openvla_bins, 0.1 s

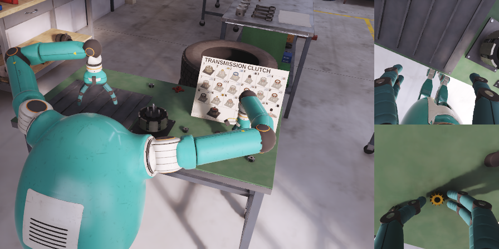R 230 86 1537, -8 82 57, -18 -58 80, 40, tips 0 -29 145, 12 28 146, -12 28 146. L -379 -98 1452, -7 82 57, 99 0 13, 126, tips 0 75 145, 12 -74 146, -12 -74 146. Base. Camera 945, 8 -82 -57

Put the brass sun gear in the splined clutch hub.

128 129 128 128 128 128 81 128 128 128 128 128 128 128 128 128 128 128 128 128 128 128 255 128 128 128 128 128 128 128 128 128 128 128 128
